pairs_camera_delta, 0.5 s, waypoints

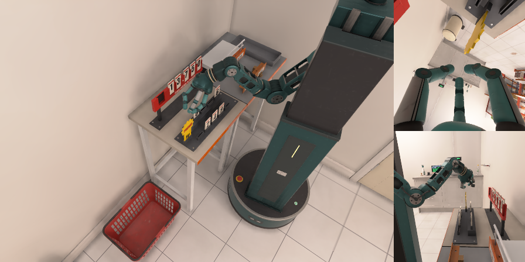R -30 -94 1138, -47 87 16, 80 50 -33, 24, tips 0 -21 152, 17 10 152, -18 10 152. Base. Camera 1086, 3 -59 -81

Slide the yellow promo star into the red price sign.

position x=-4 y=+57 z=+47 rotation rx=-0.1 ry=-0.4 rz=+0.2 grip=+1 thumb thumb_x=+0 thumb_y=+0 thumb_z=+0 index index_x=+1 index_y=+1 index_z=+0 middle middle_x=-1 middle_y=+0 middle_z=+0 | base forward=+0 left=+0 turn_left=+0.0
